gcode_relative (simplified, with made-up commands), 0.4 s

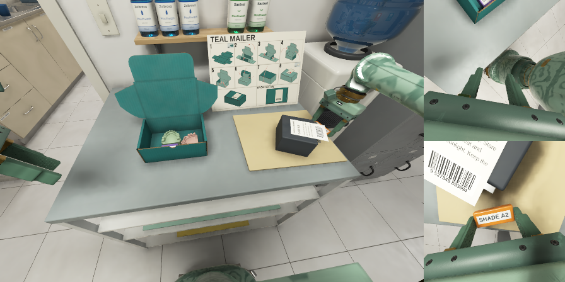R 543 -483 47, -6 16 -98, 95 31 -1, 69. L 377 274 197, 1 -43 -90, -77 -58 26, 44. Base. Head -8 50. Camera 193 -11 454, 64 -9 -77, -14 -99 0

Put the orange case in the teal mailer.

T1 G91 G1 X1.6 Y7.3 Z64.8 A0.0 B0.0 C-0.5 S65.6
